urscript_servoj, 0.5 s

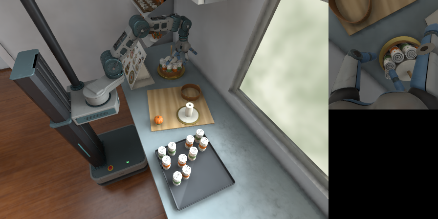R joints -33 29 42 64 -1 74 -94, 688 123 973, 1 1 -100, -15 99 0, 53, tips 0 -36 158, 124 0 139, 0 36 158, -124 0 138. Torso joints 590. Base. Camera 213 -808 1683, 21 59 -78, 94 -35 -2
servoj([-0.5705, 0.5076, 0.7256, 1.1088, -0.0196, 1.2959, -1.6359])
rq_move(170)
set_thumb([0.000, -0.036, 0.158])
set_index([0.124, 0.000, 0.139])
set_middle([0.000, 0.036, 0.158])
set_ring([-0.124, 0.000, 0.138])
set_torso([0.590])
set_base([0.000, 0.000, 0.0000])

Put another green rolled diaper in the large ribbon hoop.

servoj([-0.5564, 0.7450, 0.6002, 1.3250, -0.0051, 1.2091, -1.6631])
set_thumb([0.000, -0.037, 0.158])
set_index([0.123, 0.000, 0.138])
set_ring([-0.123, 0.000, 0.139])
set_torso([0.589])
set_base([0.000, 0.000, 0.0005])
